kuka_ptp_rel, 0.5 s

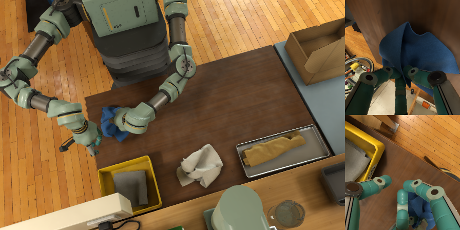R joints 95 42 -88 92 126 -112 -94, 559 -249 925, 10 0 -100, -100 0 -10, 16, tips 0 -28 147, 8 5 147, -9 5 147. L joints 72 -6 -65 57 141 -121 -45, 448 -148 867, -52 -37 -77, 67 38 -64, 3, tips 0 9 147, 6 -7 145, -6 -8 146. Torso joints 286. Base. Camera 1003 17 1953, -42 5 -91, 27 96 -7

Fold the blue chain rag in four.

R: GRIP(16.1)
L: PTP_REL {A1 2.80, A2 2.04, A3 -0.62, A4 8.33, A5 -2.86, A6 -0.30, A7 1.43}
L: GRIP(0.0)
